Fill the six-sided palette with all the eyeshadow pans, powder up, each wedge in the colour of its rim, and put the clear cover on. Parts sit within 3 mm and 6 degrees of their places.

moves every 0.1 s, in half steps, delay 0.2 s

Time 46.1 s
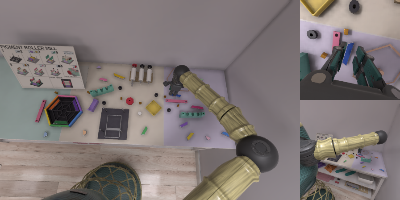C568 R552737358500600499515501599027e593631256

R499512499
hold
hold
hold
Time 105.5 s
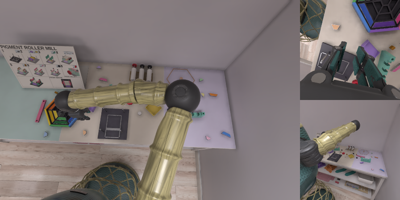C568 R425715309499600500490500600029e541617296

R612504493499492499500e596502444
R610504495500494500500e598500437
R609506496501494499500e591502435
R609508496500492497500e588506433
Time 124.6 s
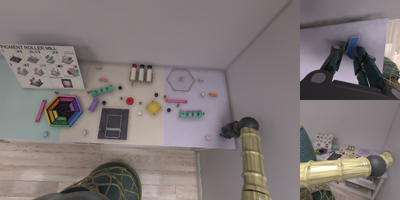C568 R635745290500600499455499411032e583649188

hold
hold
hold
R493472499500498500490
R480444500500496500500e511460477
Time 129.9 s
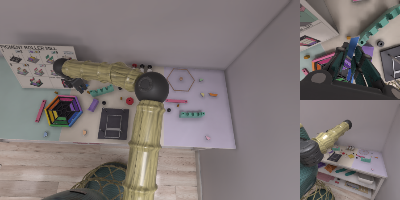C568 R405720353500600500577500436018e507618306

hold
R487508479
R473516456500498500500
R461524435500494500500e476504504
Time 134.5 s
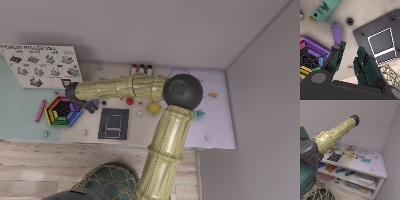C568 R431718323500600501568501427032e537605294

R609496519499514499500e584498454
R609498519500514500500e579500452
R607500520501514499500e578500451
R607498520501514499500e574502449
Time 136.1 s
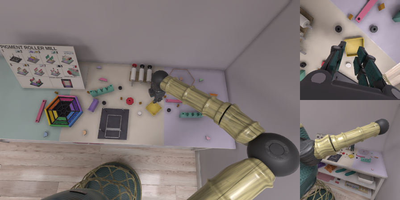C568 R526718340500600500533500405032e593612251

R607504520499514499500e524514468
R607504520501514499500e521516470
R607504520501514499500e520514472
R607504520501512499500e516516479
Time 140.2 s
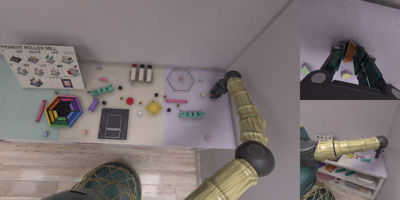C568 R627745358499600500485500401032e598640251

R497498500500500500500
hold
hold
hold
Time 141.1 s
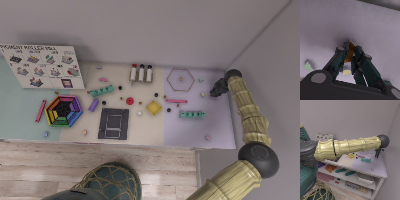C568 R625738357500600500487500401018e599633248

R394464490499486501500e506466483
R388474490499486501500e501472490
R387480488499486501500e499476496
R385484490499486501500e494478503
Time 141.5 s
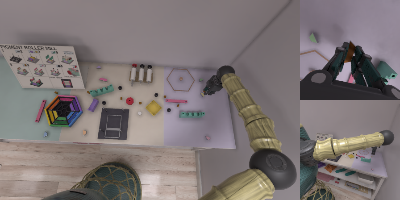C568 R604728355501600500497500400018e601625243

R385486490499488501500e490478510
R385490490499488501500e489480511
R387492488500486500500e487484515
R387494488500486500500e483484523
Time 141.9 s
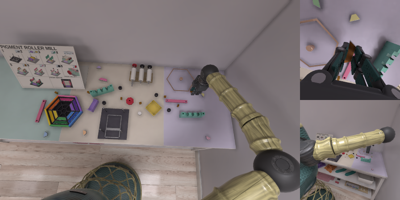C568 R580725353501600500506500400018e599620245

R387496488499486501500e482486524
R388496490499486501500e477488531
R387498488499486501500e474488534
R387498488501488501500e472488537
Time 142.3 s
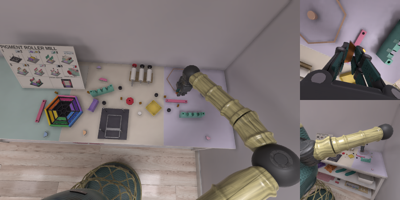C568 R556724351501600500517500401018e595617250

R388498490501488501500e470486535
R388498490500486500500e464486541
R385500490499486501500e459488546
R385502490499486501500e457492548
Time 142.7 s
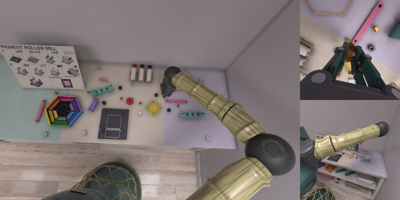C568 R532724349501600501526500403018e588614258

R387502488500486500500e455492548
R390502488500488500500e452492548
R388500487499488501500e447494549
R388500490500486503500e445496549
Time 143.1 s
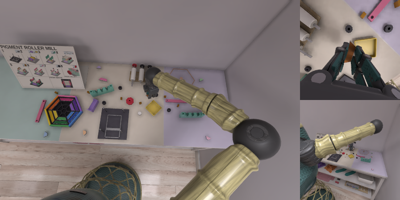C568 R508725346501600500536500407018e578611269

R388502490501486501500e442496549
R388502490500486500500e438498551
R388502490500488500500e432498551
R390502488500488500500e433500546
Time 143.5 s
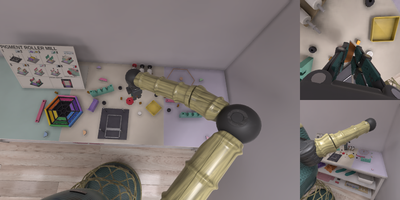C568 R483725344501600500545500411018e565611280

R388500490501486501500e428502546
R388500490501486501500e423502545
R388502490500486500500e422504543
R390502488500486500500e419506541
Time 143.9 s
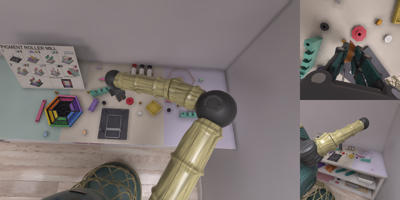C568 R459725342501600501554500416018e549610290

R390502488500486500500e416506538
R387502488501488501500e416510535
R388502490501488501500e414510532
R390504488499486501500e411512529
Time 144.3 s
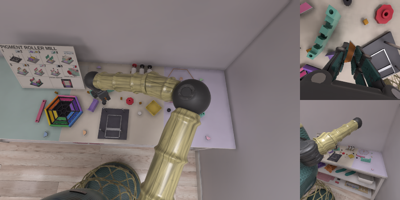C568 R435726339501600501562500422018e530612299

R388504490499486501500e411516526
R391504490501488501500e409516522
R388504490501486501500e407516519
R388504490501486501500e407520517
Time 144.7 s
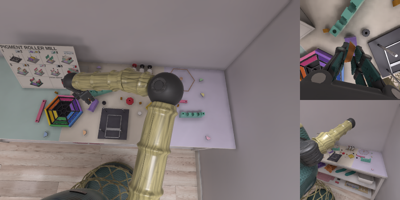C568 R411727337501600500569499428018e510615305

R390506488501488501500e405520512
R393508488501488501500e407522508
R397508490501486501500e409526505
R404508491501488501500e418528502
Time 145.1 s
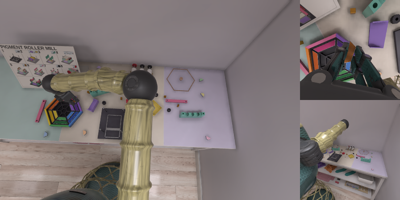C568 R387728335501600500576500435018e490620308

R414510493501490501500e424526500
R428512493501492501500e435520497
R441516494501492501500e445518496
R462522496501494501500e465524498
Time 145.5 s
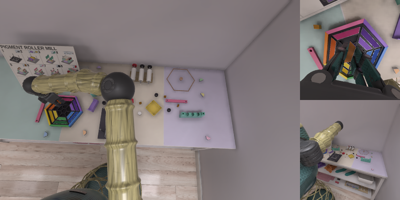C568 R367730333500600501581500442018e473625308

R482530499500494500500
R496528501
R499522499500498500500
R500510497
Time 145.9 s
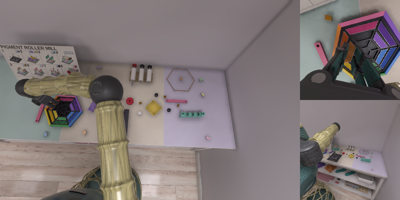C568 R360736333500600501584500446018e467630307

hold
hold
R501500501
hold
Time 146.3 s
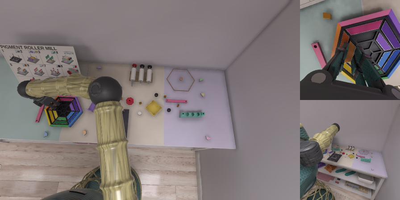C568 R360738332500600501584500446018e467630307

R500502500
R503502500
hold
hold
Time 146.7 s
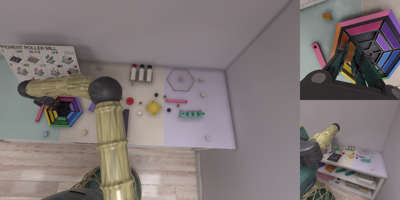C568 R360738332500600501584500446018e467630307

hold
R500510497
R500520494
R500522497e501518501
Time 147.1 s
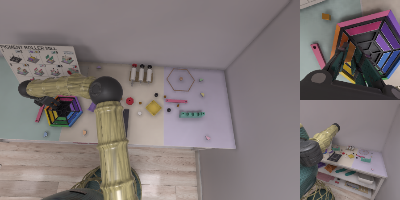C568 R361738332500600501584500446018e467631307

R500516500500500500510
R500508500500500500506
R500502500
hold
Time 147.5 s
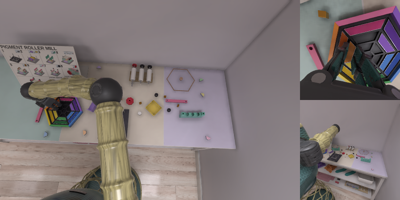C568 R361742332501600501584500446023e467634308

hold
hold
R506474503500504500500
R514448511500512500508
R537436528500522500500e541460502
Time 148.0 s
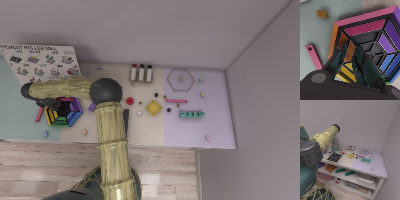C568 R361742332501600501584500446024e467632307

R561440544500532500500e559464503
R576450557499536501500e569464502
R580458561499538501500e565468500
R580466561499536499500e564478499
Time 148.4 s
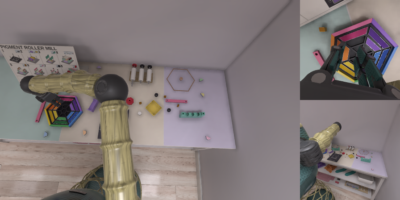C568 R370729339500600501572500431032e478623308

R582470565499536499500e562482497
R585474565500536500500e559484497
R586478567500538500500e555486496
R585482565500538500500e552492496
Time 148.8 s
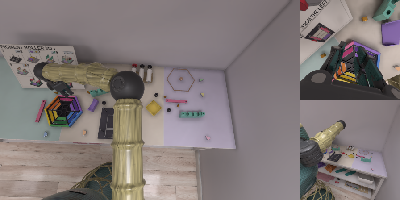C568 R388722353500600500551500414032e492619307

R585486565501536499500e547494496
R586492567501536499500e544498496
R585498565500536500500e540506497
R582510563500536500500e537512497
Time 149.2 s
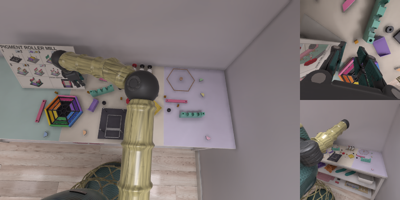C568 R407718367500600500525500403032e503618307

R576524557500534500500e527520502
R562542548500530500500e517528503
R545552537501526499500e507534504
R528556523501524499500
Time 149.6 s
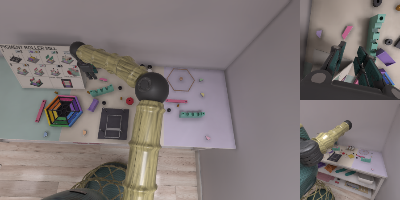C568 R424722380500600500499500400032e509622307

R516556510500522500500
R506548503500518500500
R500542500501514499500e493526504
R499530501501510499500e496518501
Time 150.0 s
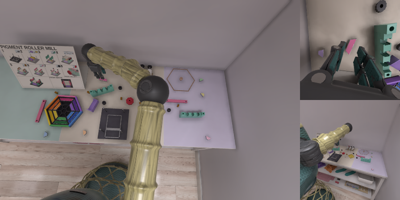C568 R430734385500600499482499402032e508629308

R500520500500506500500
R500510500
R500504497
hold
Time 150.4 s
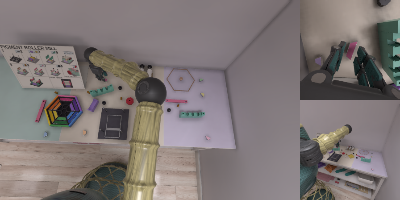C568 R430740385500600499476499403032e507632308

hold
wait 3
R499498499
hold
hold
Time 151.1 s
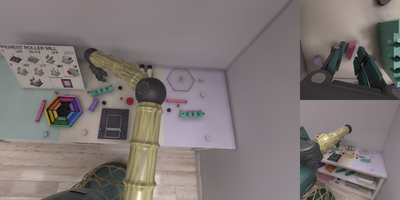C568 R430740385500600499476499403032e507632308

hold
R499516499501502501500
R499528499
R499528499501502499500
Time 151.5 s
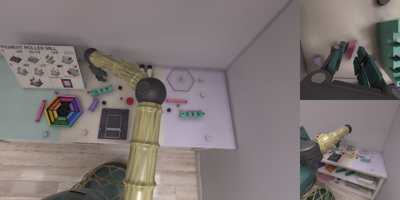C568 R429741384500600500475500403032e507632308

R500516500
R499506499
hold
R500500500500500500480
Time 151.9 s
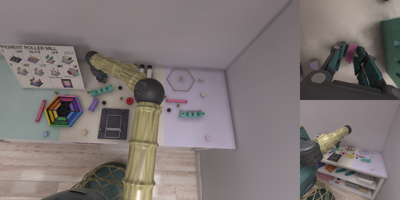C568 R429745384500600500474501403032e506634308

hold
hold
hold
hold
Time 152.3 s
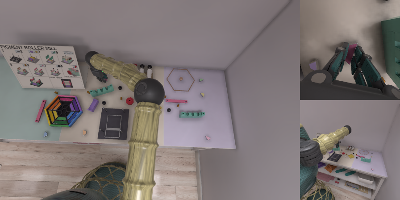C568 R429745384500600500474500403018e506634308

hold
R499482499500494500490e511498497
R499464499500486500500e513484496
R499456499500476500500e513480496
R499460499500468500500
R496464496499464501500
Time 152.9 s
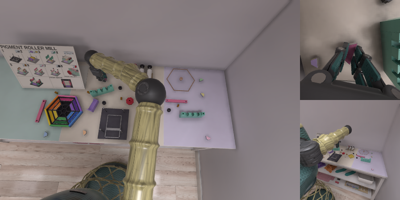C568 R429740384500600501481501402018e508631308

R493462496499462501500
R492462494499462499500
R490462493499462499500e507488496
R487464490500462500500
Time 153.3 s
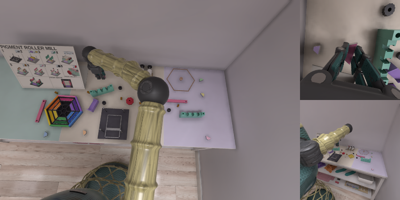C568 R428732383500600500509500400018e509627307

R487468487500462500500
R483468486500462500500
R479470484500462500500e501492499
R477474483500462500500
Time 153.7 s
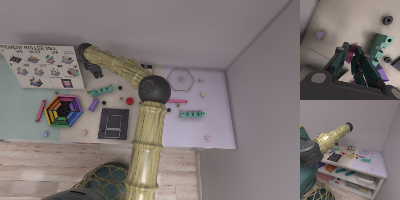C568 R426725381500600500537500407018e510624307

R477480480499462499500
R473480479500462500500
R470484476500462500500e497498500
R470488476500462500500
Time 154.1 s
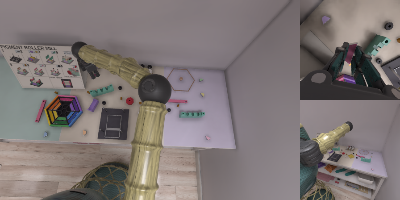C568 R421719377500600500562500421018e509622306

R473494476497462500500
R470496476499462501500
R469496474500462500500e489504503
R469498474500462500500e489506503
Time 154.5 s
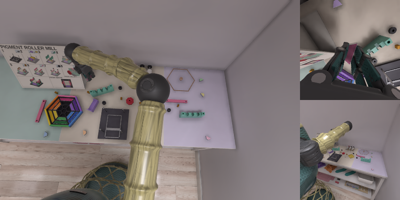C568 R415717372500600500581500442018e508622307

R469502474500462500500e489506503
R470504476500462500500e484506504
R470504476500462500500e484508504
R470506476500462500500e486508503
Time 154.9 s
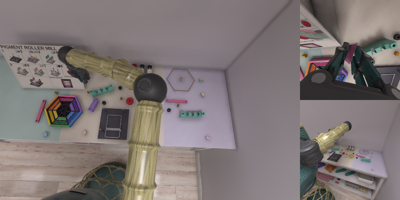C568 R408717367500600500594500467018e505623307

R470506476500462500500e486508503
R470508476500462500500e486508503
R470508476500462500500e486510503
R470508476500462500500e486512503
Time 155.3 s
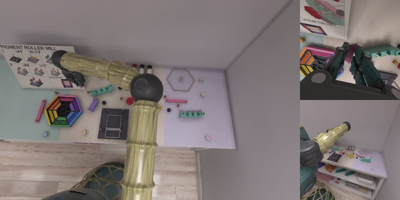C568 R402719362500600500600500495018e502624308

R470508476500462500500
R470508476500462500500
R470510473500462500500
R472510474500462500500e486514503
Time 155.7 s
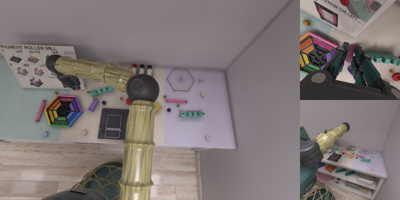C568 R395720357500600500597500524018e498626308

R472510477500464500500
R472510477500462500500
R470510476500462500500
R469510474500462500500e480516503
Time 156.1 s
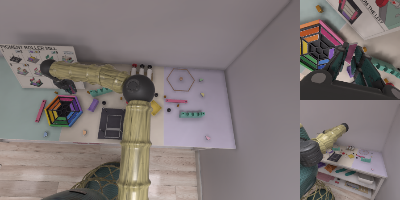C568 R389723351500600500587500550018e494628309

R470512476500462500500
R472512477500462500500
R472512477500462500500
R470512476500462500500e482516501
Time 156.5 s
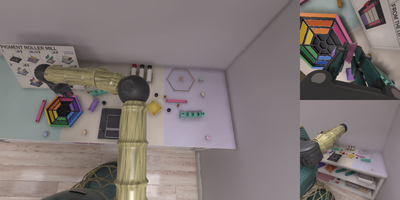C568 R383725346500600500569499573018e490631309

R472514477500462500500e484520501
R476516479500462500500e482516501
R476518479500464500500e483512500
R479520482500468500500e486516500
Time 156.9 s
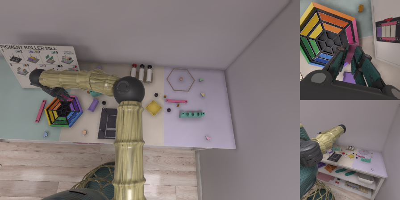C568 R377728341500600500545499589018e486634309

R485522487500470500500
R492522494500472500500
R496522499501476501500
R499518499501480501500
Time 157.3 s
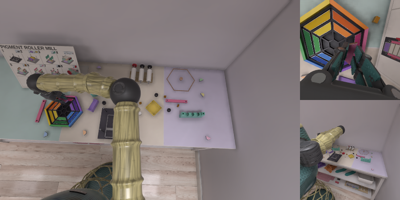C568 R373733338501600500523499597018e483637310

R501516499500484500500
R501514499500488500500e499516501
R500510500500490500500
R500506500
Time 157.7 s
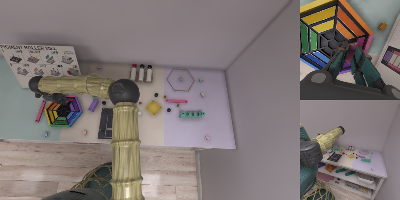C568 R373737338500600501508499600018e482639310

R500502500500498500500
hold
hold
R500510500
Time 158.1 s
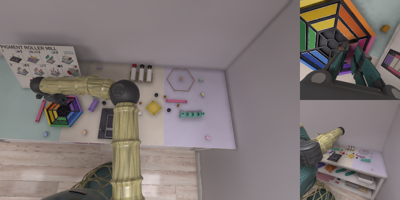C568 R372738338500600501505499600018e482640310

R499520499499500501500
R499522499
R500516500500500500510
R500508500500500500506
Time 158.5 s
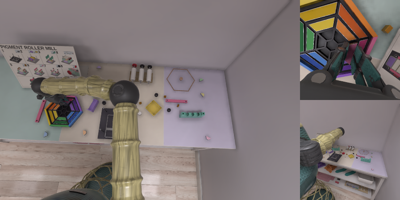C568 R372741338500600500505500600018e482642310

hold
hold
hold
hold
